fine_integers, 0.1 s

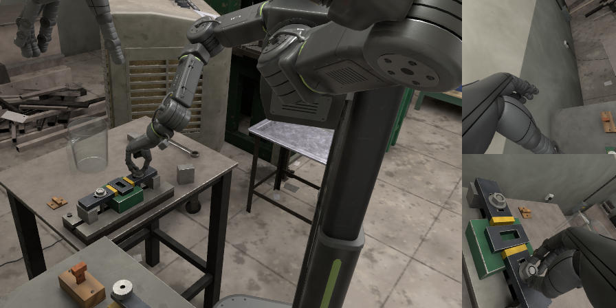R 450 -44 884, 0 1 -100, 100 5 0, 10, tips 10 27 104, 21 51 106, 4 48 105, -9 36 47, -18 35 43. L 333 424 1380, 0 0 -100, -100 0 0, 81, tips 13 10 103, 18 -89 104, 3 -90 105, -11 -90 102, -24 -88 86. Base. Camera 83 873 1548, 10 -85 -52, -98 -17 8
44999,-4376,88393,-21608,-22741,-49,961,1006,2740,10353,2066,5136,10551,412,4786,10520,-851,3568,4690,-1814,3468,4280,33298,42418,138028,22187,-22196,-7,8060,1263,1040,10328,1773,-8907,10424,336,-8957,10524,-1051,-9011,10210,-2363,-8789,8573,0,0,0

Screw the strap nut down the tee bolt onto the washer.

44932,-4409,88336,-21508,-22835,-27,1077,1006,2640,10353,2060,5248,10555,409,4896,10528,-896,3516,4734,-1781,3468,4283,33292,42423,138031,22184,-22194,-4,8060,1263,1040,10328,1772,-8907,10424,336,-8957,10524,-1051,-9011,10210,-2363,-8789,8573,-7,-5,0
